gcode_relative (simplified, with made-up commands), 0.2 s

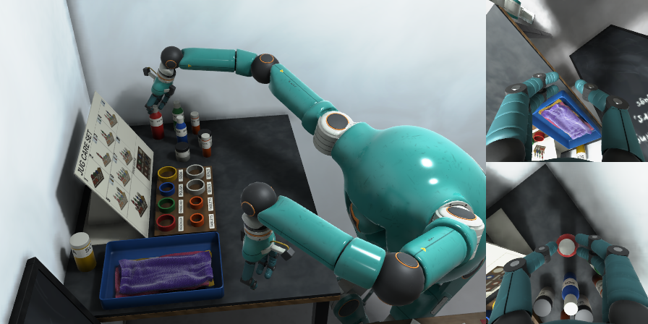R 459 -786 127, 24 -35 -90, -83 -56 0, 27, tips 0 -23 145, 12 20 146, -12 22 146. L 523 78 164, 1 0 -100, 88 48 0, 24, tips 0 21 145, 12 -20 146, -12 -21 146. Base. Camera 900 772 1110, -35 -71 -61, -89 46 -3

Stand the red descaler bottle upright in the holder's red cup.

T1 G91 G1 X0.0 Y0.0 Z0.0 A0.0 B0.0 C0.0 S19.8
T1 M100 (thumb) 0.0 2.3 0.0
T1 M100 (index) 0.0 -2.8 0.0
T1 M100 (middle) 0.0 -2.2 0.0
T2 G91 G1 X0.0 Y0.0 Z0.0 A0.0 B0.0 C0.0 S24.6
